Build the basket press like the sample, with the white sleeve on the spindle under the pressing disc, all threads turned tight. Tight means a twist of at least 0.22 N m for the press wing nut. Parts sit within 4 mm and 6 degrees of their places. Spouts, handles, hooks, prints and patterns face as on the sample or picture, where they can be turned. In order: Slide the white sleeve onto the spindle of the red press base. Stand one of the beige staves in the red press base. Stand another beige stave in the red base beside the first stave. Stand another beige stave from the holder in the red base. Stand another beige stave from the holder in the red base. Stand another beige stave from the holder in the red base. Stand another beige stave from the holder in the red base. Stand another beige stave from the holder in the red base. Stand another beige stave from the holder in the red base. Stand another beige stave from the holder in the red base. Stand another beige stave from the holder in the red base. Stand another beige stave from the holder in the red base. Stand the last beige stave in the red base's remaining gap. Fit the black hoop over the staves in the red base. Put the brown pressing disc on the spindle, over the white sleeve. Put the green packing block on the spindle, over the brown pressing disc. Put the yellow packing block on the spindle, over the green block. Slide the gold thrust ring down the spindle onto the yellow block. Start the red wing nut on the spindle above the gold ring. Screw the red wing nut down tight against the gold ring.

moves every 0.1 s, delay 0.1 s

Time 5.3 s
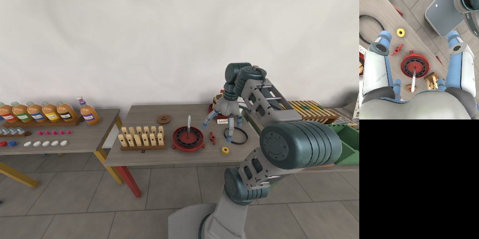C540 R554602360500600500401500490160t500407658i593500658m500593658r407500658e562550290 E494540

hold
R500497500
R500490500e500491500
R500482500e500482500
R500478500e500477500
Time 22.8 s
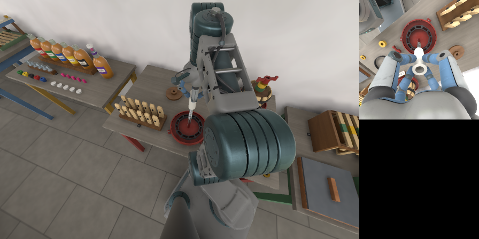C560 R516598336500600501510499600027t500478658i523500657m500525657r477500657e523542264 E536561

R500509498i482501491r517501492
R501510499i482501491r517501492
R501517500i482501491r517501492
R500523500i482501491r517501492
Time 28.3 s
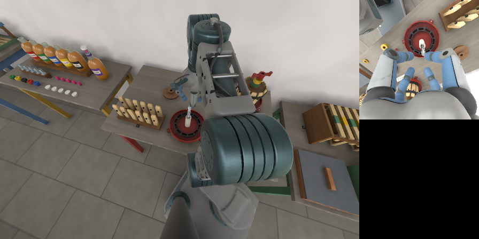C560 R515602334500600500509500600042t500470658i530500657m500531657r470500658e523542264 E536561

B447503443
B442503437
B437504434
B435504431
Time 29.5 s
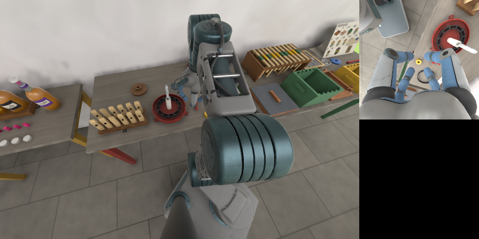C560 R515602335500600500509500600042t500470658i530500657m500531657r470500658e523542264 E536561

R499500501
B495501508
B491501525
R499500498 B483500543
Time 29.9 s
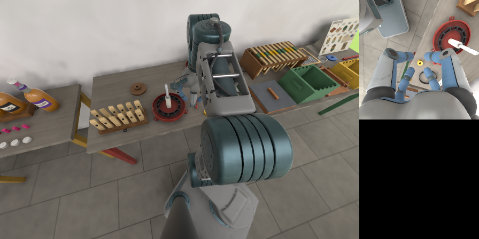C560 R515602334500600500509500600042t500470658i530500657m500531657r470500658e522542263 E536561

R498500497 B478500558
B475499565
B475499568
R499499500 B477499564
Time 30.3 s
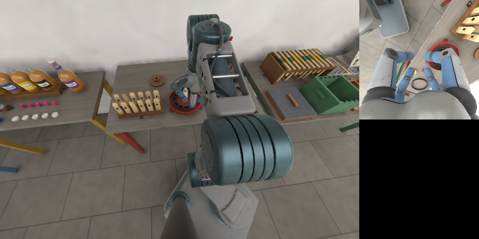C560 R515602334500600500509500600042t500470658i530500657m500531657r470500658e524542264 E536561

R500499500 B481499553
B487500537
B494500518
R502501501 B503500509
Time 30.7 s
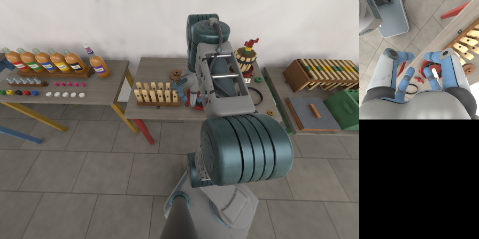C560 R515602334500600500509500600042t500470658i530500657m500531657r470500658e523542263 E536561

R503501501 B513500513
B525501526
R500500501 B536501538
B545502547
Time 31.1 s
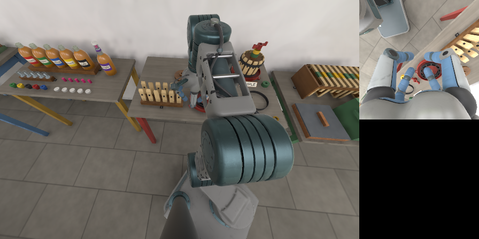C560 R515602334500600500509500600042t500470658i530500657m500531657r470500658e522542262 E536561

B553502557
B559503566
B562504571
R499500500 B564504574
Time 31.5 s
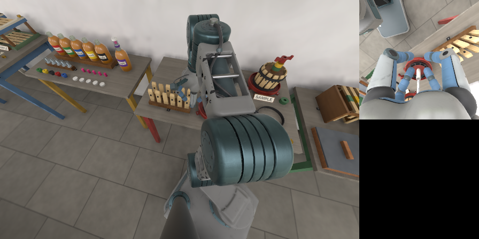C560 R514602334500600500509500600042t500470658i530500657m500531657r470500658e522542263 E536561

B563504572
B561504570
B556504565
R500500500 B550503557
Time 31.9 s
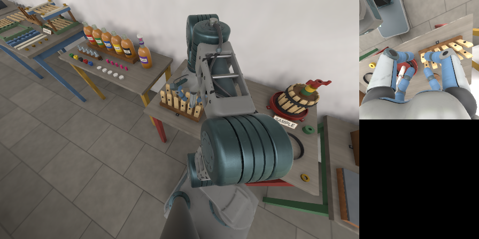C560 R514602334500600500509500600042t500470658i530500657m500531657r470500658e521542261 E536561

B542502546
B532501535
B521501524
R500499499 B510501513
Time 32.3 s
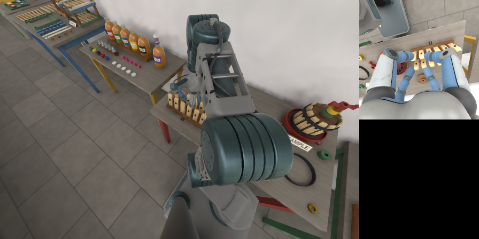C560 R514602334500600500509500600042t500470658i530500657m500531657r470500658e522542263 E536561

R501499499
hold
hold
hold
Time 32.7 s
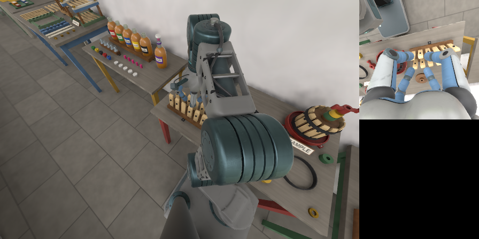C560 R515602334500600500509500600042t500470658i530500657m500531657r470500658e522542263 E536561

hold
hold
hold
hold
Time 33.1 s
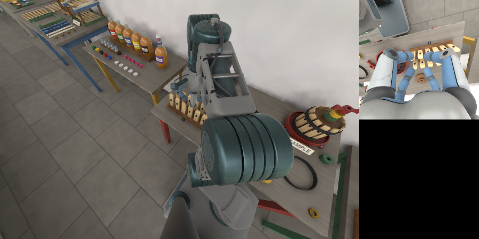C560 R515602334500600500509500600042t500470658i530500657m500531657r470500658e522542263 E536561

B500500500
E489498
E463494
E430490
E399485
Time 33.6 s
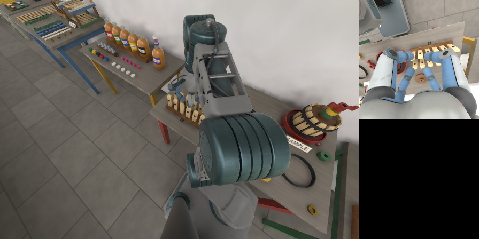C560 R506602335500600500500500600042t500470658i530500657m500531657r470500658e520542264 E531560

E379482
E374482
E385484
E412487
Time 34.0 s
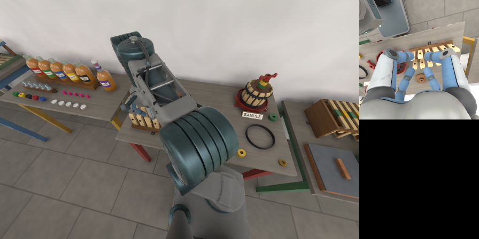C555 R456604323500600500452500588042t500470658i530500657m500531657r470500658e502544268 E502556

E448492
hold
hold
hold
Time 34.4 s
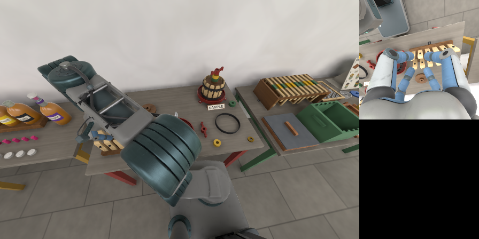C553 R436604310500600500432500574042t500470658i530500657m500531657r470500658e494544267 E488554

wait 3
Rt500499500i502500501r499500500
Rt500489503i514500503m500511503r483500504
Rt500468506i542500505m500532506r450500503
Rt500452503i571500494m500546504r423500490
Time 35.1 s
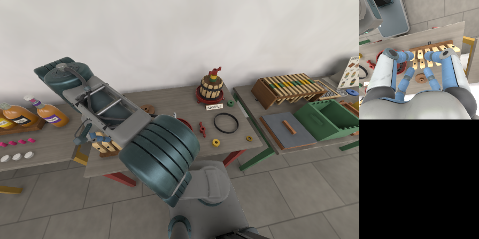C553 R435604309500600500432500573053t500463659i537500659m500536659r462500660e494544267 E488554

Rt500453497i572500484m500547498r429500482
Rt500467494m500537494
Ri524500487r480500488
Rt500493498i514500490r487500489
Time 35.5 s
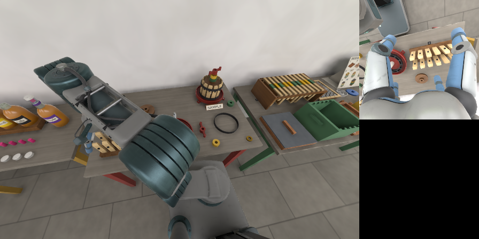C553 R435604309500600500432500573150t500413659i608500650m500583660r389500649e494544267 E488554

Ri511500491
Rt500507500m500493500
R501501501t500512500m500488500r497500498
R501503501t500511500m500488500
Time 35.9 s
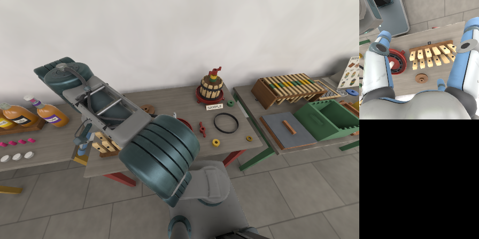C553 R435604309500600500432500573160t500408658i622500640m500592658r377500639e494544267 E488554

R502505503t500511499m500489499
R502507504t500511500m500489500
R504510506t500511500m500489500
R505512508t500512500m500488500
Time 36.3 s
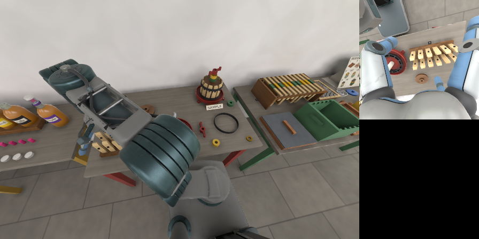C553 R436606310500600500432500573133t500424657i624500638m500576658r376500638e494544267 E488554

R505514510500501500500t500511500m500489500
R506517511500503501500t500511500m500489500
R507520511499506501500t500512500m500488500
R508521512499508501500t500512500m500488500
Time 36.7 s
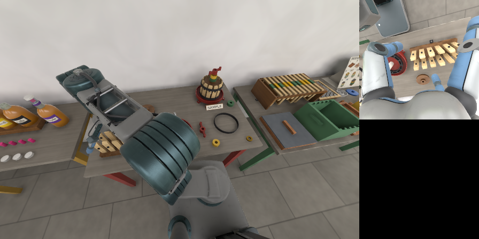C553 R438614315499600500434500575103t500440658i624500638m500562658r376500638e494544269 E488554

R507522513499510502500t500512500m500488500
R507523513499511502500t500512500m500488500
R507523512499512502500t500512500m500488500
R507522512499513503500t500513500m500487500
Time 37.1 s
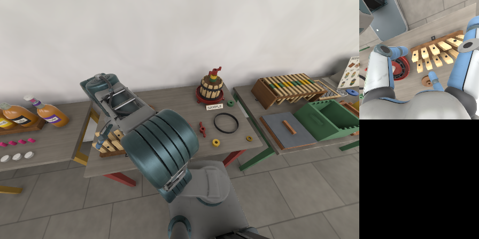C553 R441623320497600498446500584074t500455658i624500638m500548658r376500638e493544271 E488554

R507522513499513503500t500513500m500487500
R508522513499513503500t500513500m500487500
R507523513499512502500t500513500m500487500
R507522512499511502500t500506500m500487500
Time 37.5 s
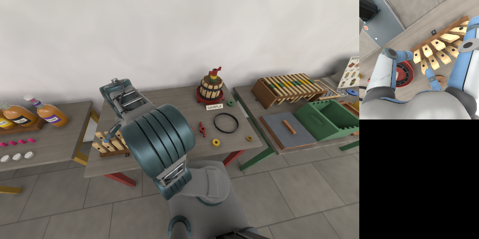C553 R444632325493600497461500592047t500469658i624500638m500535658r376500638e492544274 E488554

R506520511500510502500t500506500m500494500
R506519510500509502500m500494500
R505518508500507502500t500505499i499500501m500495498
R503518506500506502500t500508496i495500505m500489495r503500503
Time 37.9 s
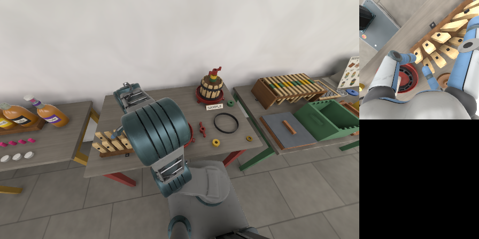C553 R447642330490599497477500597026t500478658i624500638m500523658r376500638e490545280 E488554

R502517503500504501500t500500499i501500500m500499500r500500499
R501515501t500498501i501500499
R500513501500501500500r499500499
R500512500m500502501
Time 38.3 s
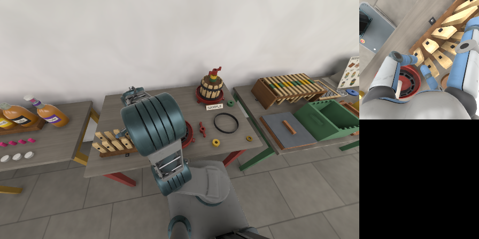C553 R447648331488599498482500598020t500481656i623500639m500519657r376500639e489545282 E488554

R501511500
R501509500
R500506500
R500504500t500505500m500495500
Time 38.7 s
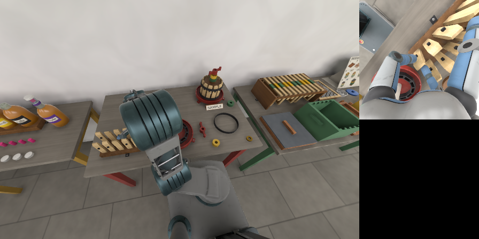C553 R447653331488599497482500598023t500479658i624500638m500521657r376500638e487546285 E488554

R500503500
R500503500t500505500m500495500
Rt500506500m500495500
Rt500505500m500495500
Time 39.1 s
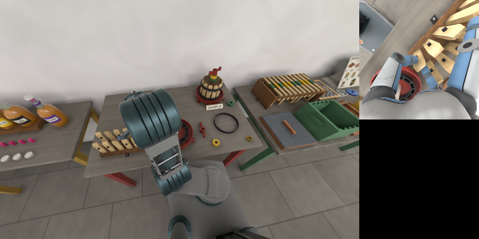C553 R447655331488599498482500598013t500484658i624500638m500516658r376500638e486546286 E488554

Rt500506500m500495500
Rt500504498i499500501m500494497
R500499500t500509494i495500505m500485491r504500504
R500493500t500513491i493500506m500477485r507500506
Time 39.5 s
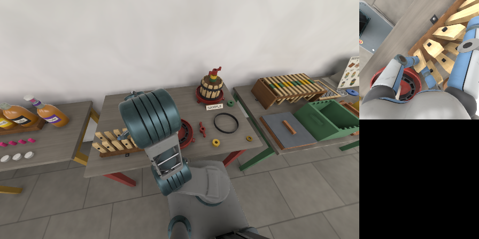C553 R447654331488599498482500598008t500488658i623500639m500515658r376500638e487546286 E488554

R500485500t500514491i493500506
R502475499500498500500t500515492i493500505m500478487r507500505
R505469497500496500500i493500505m500478487r507500505
R515469492500490500500i493500505r507500505e513498475
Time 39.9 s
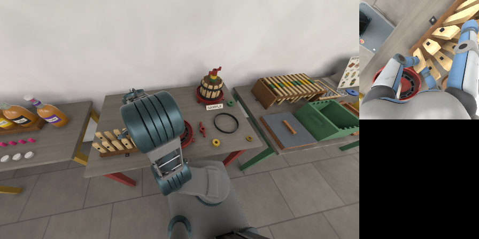C553 R448647331488599498481500598006t500488657i615500646m500513657r384500645e490545280 E488554

R528473487500483500500i493500505r507500505
R543479484500476500500i493500505m500478486r507500505
R554486485499470499500i493500504r507500504
R559493491499465499500t500514492r506500504
